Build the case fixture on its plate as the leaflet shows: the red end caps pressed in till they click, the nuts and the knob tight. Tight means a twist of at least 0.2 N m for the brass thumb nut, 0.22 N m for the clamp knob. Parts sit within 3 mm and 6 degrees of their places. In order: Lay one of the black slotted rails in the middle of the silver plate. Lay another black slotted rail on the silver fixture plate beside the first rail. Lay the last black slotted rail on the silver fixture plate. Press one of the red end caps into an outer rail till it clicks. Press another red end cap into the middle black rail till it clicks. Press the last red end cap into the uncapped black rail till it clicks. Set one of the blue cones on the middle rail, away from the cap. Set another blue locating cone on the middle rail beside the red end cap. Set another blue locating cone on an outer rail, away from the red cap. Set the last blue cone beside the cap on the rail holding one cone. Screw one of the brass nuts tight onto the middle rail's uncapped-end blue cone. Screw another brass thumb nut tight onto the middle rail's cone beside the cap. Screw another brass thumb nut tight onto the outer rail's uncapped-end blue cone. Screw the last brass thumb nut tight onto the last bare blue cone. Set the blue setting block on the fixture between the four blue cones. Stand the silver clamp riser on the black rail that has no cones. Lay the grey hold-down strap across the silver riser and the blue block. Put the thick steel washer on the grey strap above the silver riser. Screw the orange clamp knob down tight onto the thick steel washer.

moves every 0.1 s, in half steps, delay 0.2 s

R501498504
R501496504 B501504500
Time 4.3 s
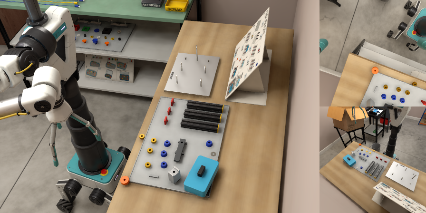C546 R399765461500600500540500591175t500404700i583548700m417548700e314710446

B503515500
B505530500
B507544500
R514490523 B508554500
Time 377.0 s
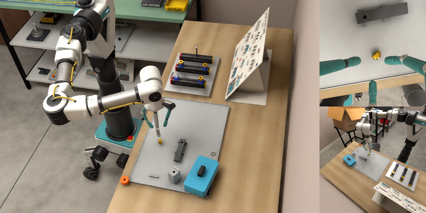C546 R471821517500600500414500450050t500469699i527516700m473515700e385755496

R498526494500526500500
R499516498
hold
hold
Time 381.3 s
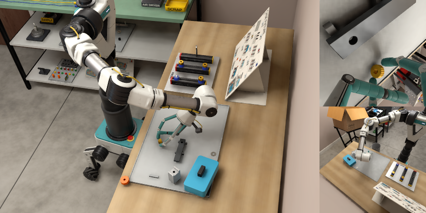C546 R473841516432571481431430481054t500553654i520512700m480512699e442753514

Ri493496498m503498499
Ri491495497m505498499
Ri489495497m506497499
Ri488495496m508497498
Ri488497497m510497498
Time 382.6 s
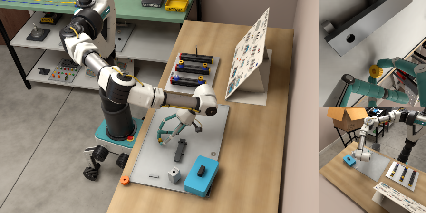C546 R473839516433572481431430481047t500553654i516507700m483509700e442750514

R484482497513500453500
R484484497516502448500
R482486498515502446500
R483490500515500446500
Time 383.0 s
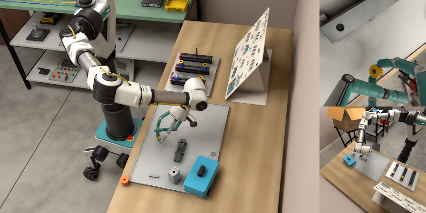C546 R472836516449585485419447477047t500553654i516507700m483509700e428744506

R483492500514500444500
R482494498515500446500
R480494498517500445500
R480496498517500445500
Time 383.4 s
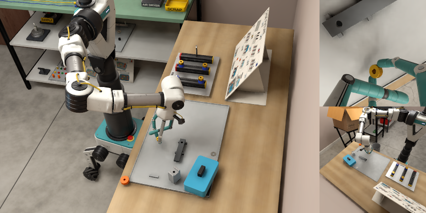C546 R472835516480598494406479474047t500553654i516507700m483509700e403743498

R480498498517500445500
R482498498515500446500
R483500500515500446500
R483502500514500444500
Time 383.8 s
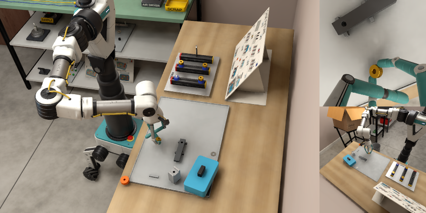C546 R471835516513599504405513473047t500553654i516507700m483509700e376747496

R483504500514500444500
R483504500515500446500
R485506499514500450500
R489506498511500460500
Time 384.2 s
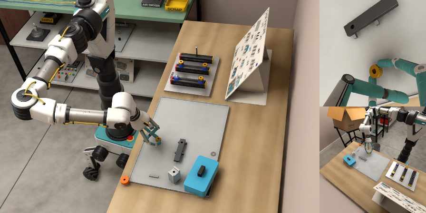C546 R470835516544589512415546476047t500553654i516507700m483509700e351751502

R492506496507502470500
R495504498
hold
R499498504501500497500
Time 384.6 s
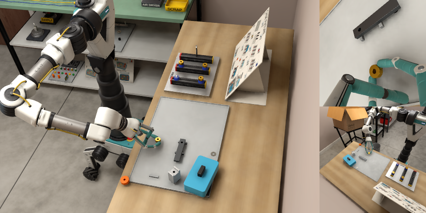C546 R469835515565574518429568480047t500553654i516507700m483509700e338752508

hold
hold
hold
hold
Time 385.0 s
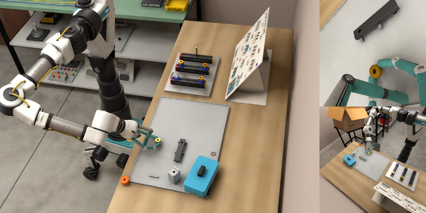C546 R469836515567571519431570481047t500553654i516507700m483509700e337752509

hold
hold
R500496506
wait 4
R499500503
R499502503
R499504503
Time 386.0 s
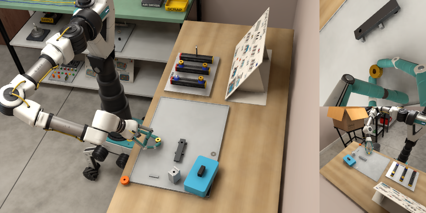C546 R469836515568571519431570481047t500553654i516507700m483509700e337752509

R499504504
R499504504
R499504504
R499504503
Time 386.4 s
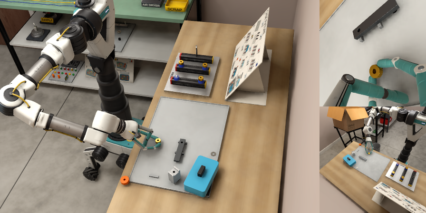C546 R469837515567571519431570481047t500553654i516507700m483509700e338752508

R499504503
hold
hold
hold
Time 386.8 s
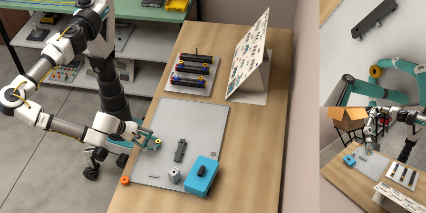C546 R469838515567571519431570481047t500553654i516507700m483509700e338752508

Ri507504500m495503500
Ri510506500m491505500
Ri510506499m489506499
Ri506503500m489507500
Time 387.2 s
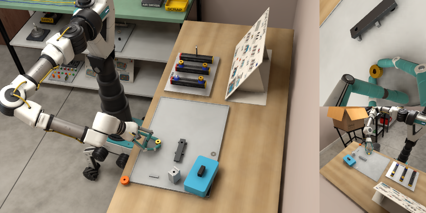C546 R469839515568571519431570481050t500553654i518508699m482510700e338752508

Ri500500501m492506501
Ri496498501m497505503
Ri493496501m504502503
Ri495497500m509500502
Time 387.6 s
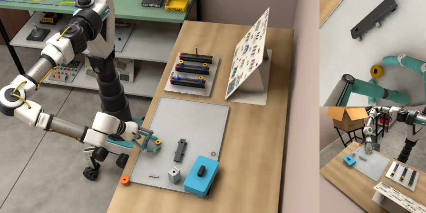C546 R469838515568571519431570481060t500553654i525512700m474513699e338752508

Ri499499500m510501502
R503500503m512501501
Ri502501500m509502500
Rm505504498
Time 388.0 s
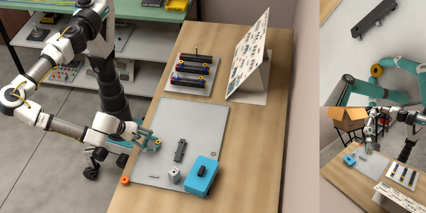C546 R469838515567571519431570481051t500553654i520509700m482510701e338752508

Rm498506497
Rm494505497
Ri500501499m492503498
R497490503m486502500
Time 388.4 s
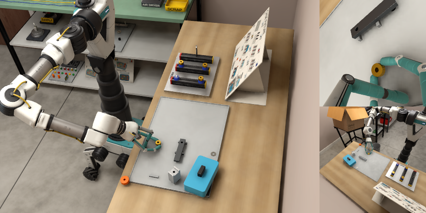C546 R469839515568571519431570481051t500553654i522510700m485512699e338752508

R490480501m485501503
R488466502498500505500m492499503
R491460503496500512500m504498502
R500458506493498524500m509498499
